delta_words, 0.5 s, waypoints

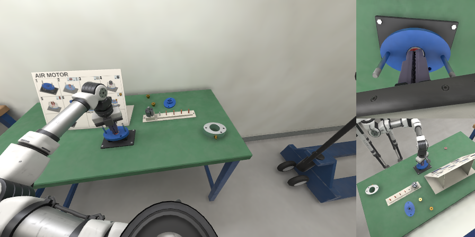R -312 478 422, 0 100 1, 90 0 43, 3. Camera 546, 0 68 73, 100 0 0

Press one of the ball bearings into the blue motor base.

R left 1 down 13 away 1 tipaway 0 open 3
